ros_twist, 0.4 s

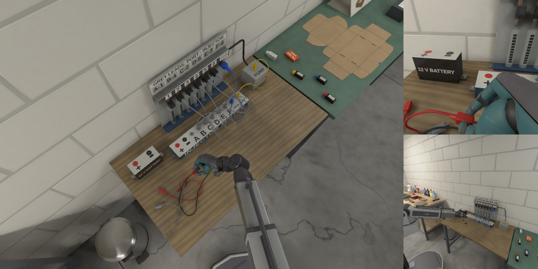R 712 -73 865, -5 62 -78, 100 9 0, 0, tips 17 39 122, 16 63 122, 7 32 73, -8 28 66, -17 30 58. Base. Camera 411 50 1949, 38 -20 -90, -50 -87 -2

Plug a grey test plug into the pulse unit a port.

twist: {linear: {x: 0.136, y: 0.030, z: -0.074}, angular: {x: -0.07, y: -0.01, z: 0.27}}
gripper: {position: 0.000}
thumb: {thumb_x: 0.000, thumb_y: 0.005, thumb_z: -0.001}
index: {index_x: 0.001, index_y: -0.008, index_z: -0.004}
middle: {middle_x: 0.000, middle_y: 0.001, middle_z: -0.004}
ring: {ring_x: 0.000, ring_y: 0.001, ring_z: -0.003}
little: {little_x: 0.000, little_y: 0.000, little_z: 0.000}
cmd_vel: {linear: {x: 0.000, y: 0.000}, angular: {z: 0.000}}
